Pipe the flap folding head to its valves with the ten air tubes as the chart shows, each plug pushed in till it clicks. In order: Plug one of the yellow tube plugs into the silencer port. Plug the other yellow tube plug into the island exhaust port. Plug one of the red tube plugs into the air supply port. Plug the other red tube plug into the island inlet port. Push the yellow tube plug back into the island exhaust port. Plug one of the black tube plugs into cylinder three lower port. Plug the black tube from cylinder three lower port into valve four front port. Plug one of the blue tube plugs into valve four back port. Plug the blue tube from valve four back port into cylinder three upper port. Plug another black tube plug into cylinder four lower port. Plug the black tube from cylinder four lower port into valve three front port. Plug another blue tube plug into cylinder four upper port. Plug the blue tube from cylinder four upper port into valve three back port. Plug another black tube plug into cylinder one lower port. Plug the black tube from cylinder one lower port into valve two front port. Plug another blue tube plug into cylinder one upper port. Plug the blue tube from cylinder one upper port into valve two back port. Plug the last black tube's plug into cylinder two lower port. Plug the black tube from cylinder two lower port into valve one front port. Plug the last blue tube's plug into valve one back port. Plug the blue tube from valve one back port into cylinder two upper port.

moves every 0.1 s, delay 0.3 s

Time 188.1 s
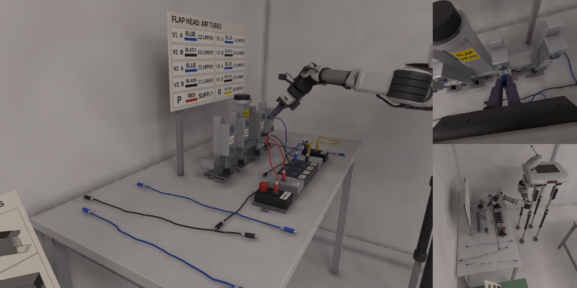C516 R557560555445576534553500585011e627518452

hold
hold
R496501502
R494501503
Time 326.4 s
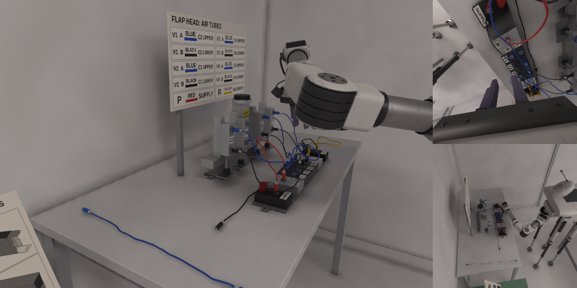C516 R570554488519596518432500573029e551519389

hold
R484504488497498503500
R468509475494497507500
R461513466492496509500
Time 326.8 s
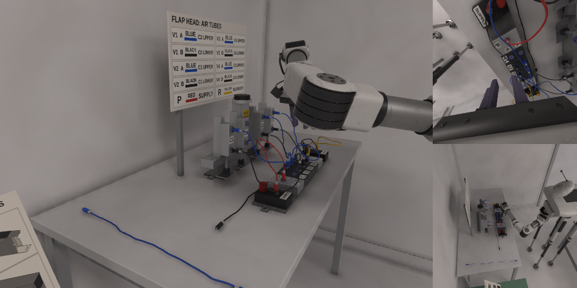C516 R570554488519596518432500573029e550519389

R462515461490496510500
R466512456488495511500e506489476
R471507452487495511500e507487476
R474503449487495511500e509485475
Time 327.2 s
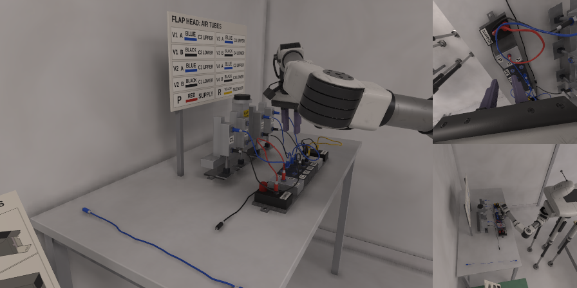C516 R557558477509599510428500570029e552516380

R475503448486495511500
R472507451486495511500
R467513457485495512500
R464520467485495511500
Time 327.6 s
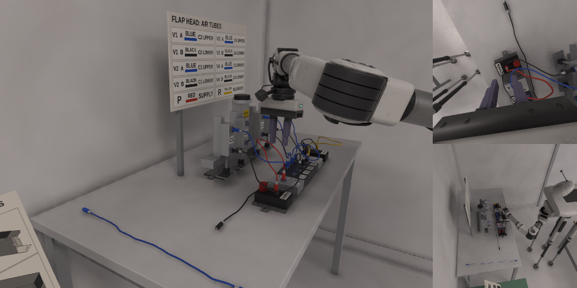C516 R544561456493599491423500564029e556510369

R462526478485494511500
R461532489485494511500
R460536496485495510500
R461538499485496509500
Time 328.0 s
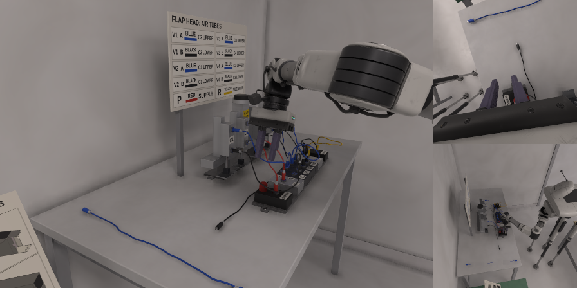C516 R530568439478593469418500558029e557507369

R463538499486496509500e490512542
R472537498491497506500e494511532
R481535497496499503500
R490530496499500502500
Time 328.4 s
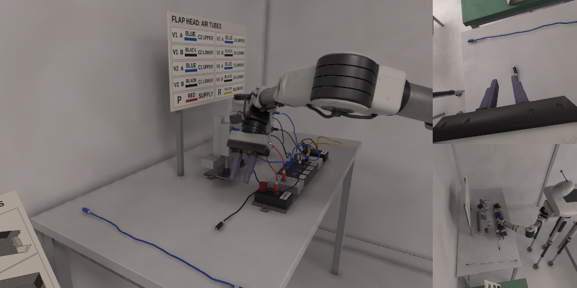C516 R515581436470581450415501552029e553511380

R495523496
R499513498
R500505500500500500500
hold
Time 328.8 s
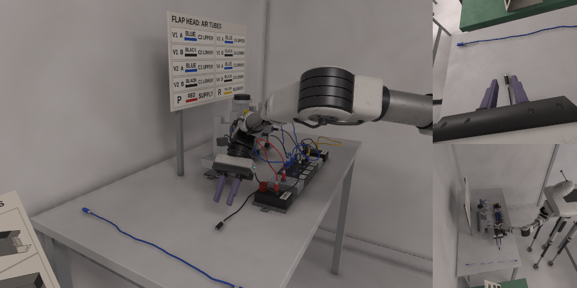C516 R506597434467574442413500549029e551518389

hold
hold
hold
hold
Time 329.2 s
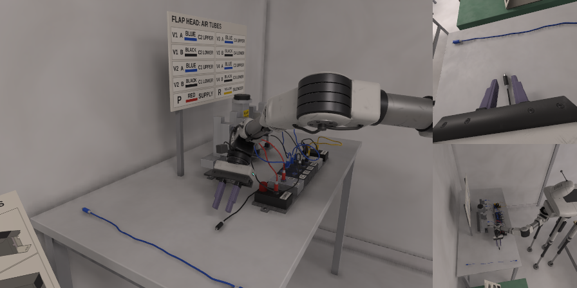C516 R505599434467574442413500549029e551519389

R498508496500500500490
R497517492
R497521492
R498519496
R499515498
R500510499
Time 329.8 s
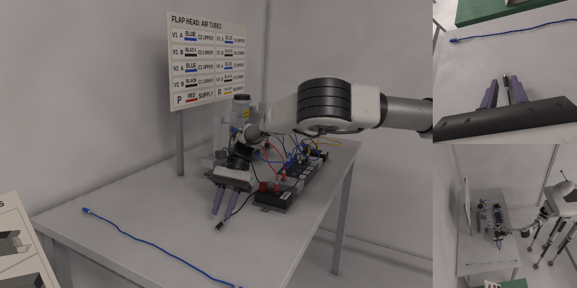C516 R504605432467574442413500549029e550522389

R500505500
hold
hold
hold
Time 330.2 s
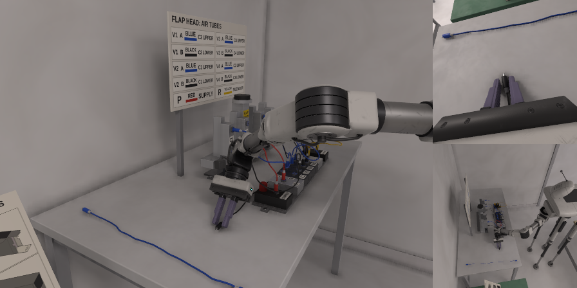C516 R504609431467574441413500549019e550525389

R500501500500500499481
hold
hold
hold
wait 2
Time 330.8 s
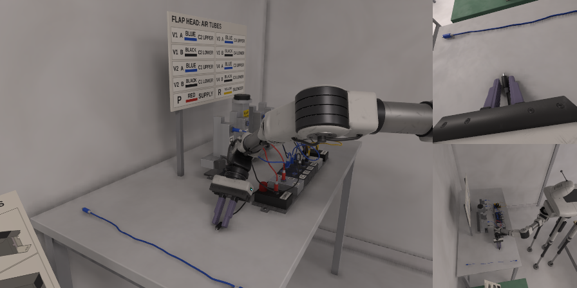C516 R504609431467574441413500549012e550525389

R501499500
R501490500
R500477500
R499461500
R500455500
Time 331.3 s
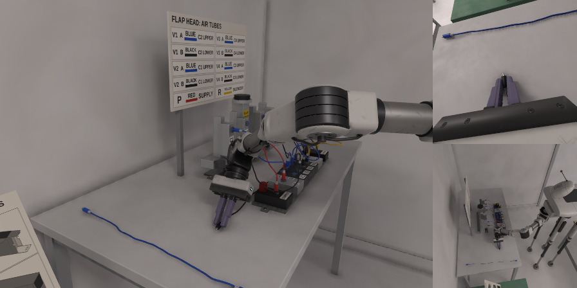C516 R504609431468574441413501549010e550525389

R500469500
R500489500500500500500
hold
hold
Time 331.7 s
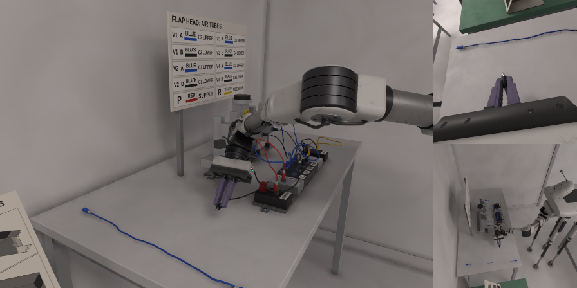C516 R504592431467574442413500549010e552514386

R494489492498501502500
R488477483496503503500
R482466476494505504500
R479460472493506504500
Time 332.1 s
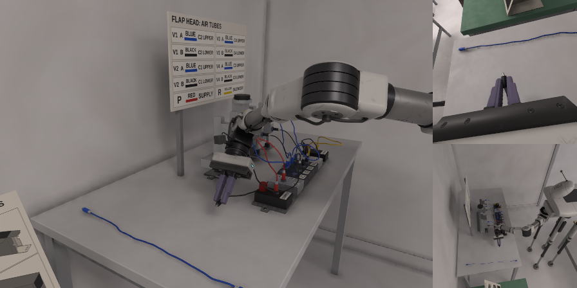C516 R503590430466573441413500550010e552513386

R478457469492507505500
R477456469492507506500
R477456470492507506500e512480480
R477456471492506506500e510489476
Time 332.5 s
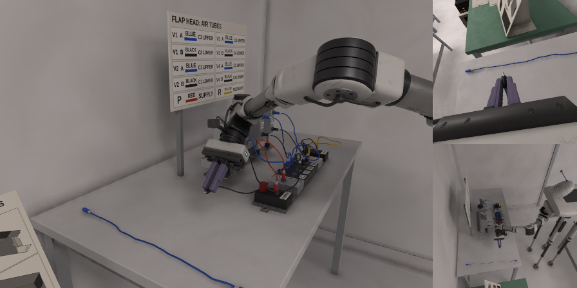C516 R495574418457565438418500557010e556502379

R478456471492506506500e510495473
R479454473492507507500e510497473
R484450479492507507500e511494476
R490447487493507507500e511493480
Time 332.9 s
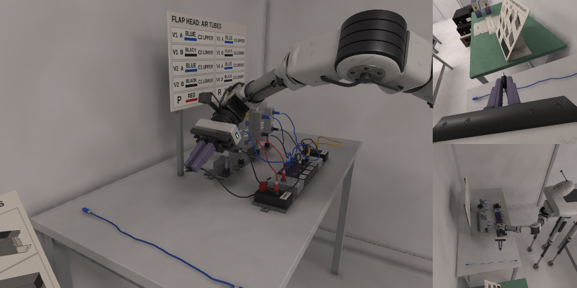C516 R485555406445553436424500565010e561496369

R496445497493507507500e509494485
R501444504493506507500e509491491
R505444508493506508500e508490494
R506443510494507508500e509489494
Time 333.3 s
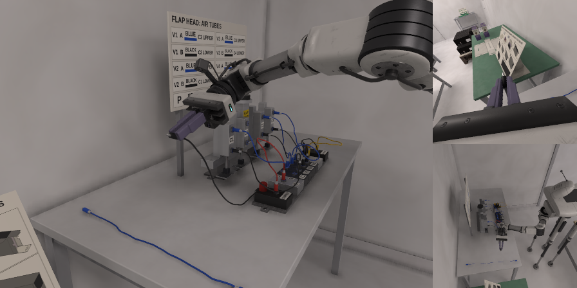C516 R480535400435542437430500572010e565494361

R506443509494507508500e508492494
R506443510494507508500e507492496
R505444510494507509500e506493496
R505444510494507509500e506493497
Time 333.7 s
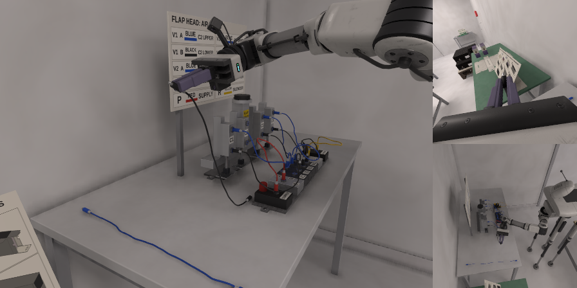C516 R483507404424527441439500579010e569489357

R505448510494506508500e507491498
R505452509495506508500e503496498
R505463508496505507500e502499498
R505476507497504505500e503497499
